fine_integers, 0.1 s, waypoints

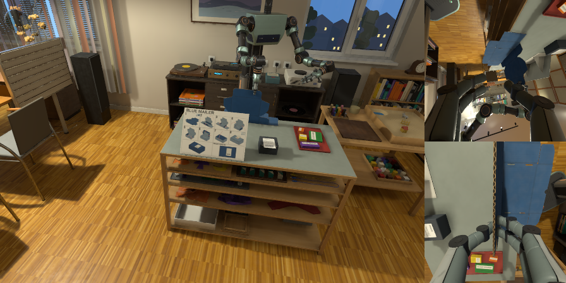R 599 -358 1077, 0 0 -100, -88 48 0, 0, tips 0 -7 145, 12 7 146, -12 6 146. L 524 149 1088, -16 -84 -53, 93 -30 20, 30, tips 0 24 146, 12 -23 147, -12 -23 146. Base. Camera 2114 -1296 1754, -78 32 -54, 35 93 3
59949,-35839,107686,16045,-26985,-19,0,0,-714,14496,1151,737,14591,-1152,594,14645,52428,14876,108815,18968,12280,-8682,3001,0,2385,14554,1152,-2347,14659,-1151,-2305,14645,0,0,0

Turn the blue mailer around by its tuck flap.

60621,-35864,107717,16449,-26768,5,70,0,2103,12660,1152,-1474,13396,-1152,-1676,13378,52518,14767,108749,19045,12264,-8561,3042,0,2395,14552,1151,-2351,14663,-1151,-2315,14640,1,4,-1
